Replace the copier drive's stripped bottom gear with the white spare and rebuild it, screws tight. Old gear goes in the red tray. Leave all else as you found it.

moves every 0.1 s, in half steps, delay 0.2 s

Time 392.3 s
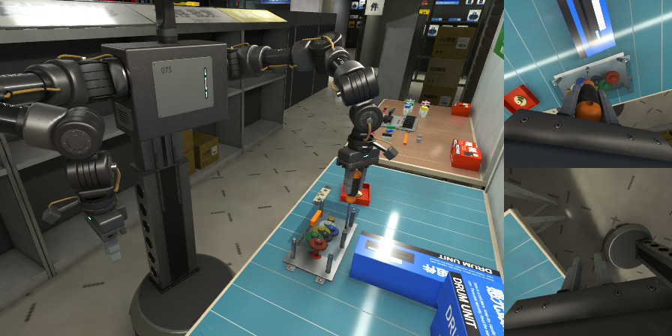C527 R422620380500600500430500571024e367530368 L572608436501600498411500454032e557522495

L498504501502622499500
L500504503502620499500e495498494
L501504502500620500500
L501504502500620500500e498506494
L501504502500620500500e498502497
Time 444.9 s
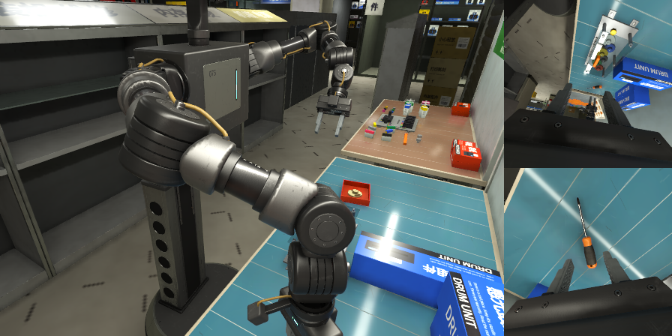C527 R523632330500600500458500591056e470536346 L563586491471574440590500457058e573514593

hold
hold
hold
hold
R500500500
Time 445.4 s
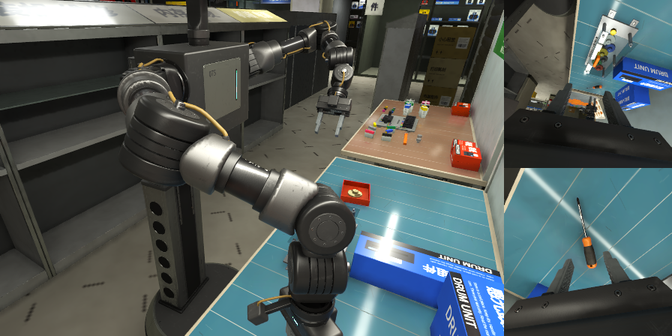C527 R523632330500600500458500591056e470536346 L563586491471574440590500457058e573514593

hold
hold
hold
hold
hold
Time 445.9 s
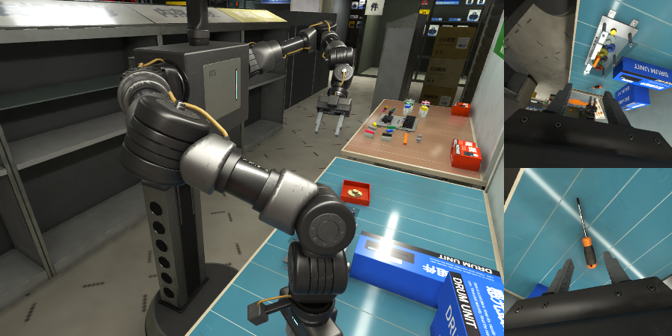C527 R523632330500600500458500591056e470536346 L563586491471574440590500457058e573514593

done
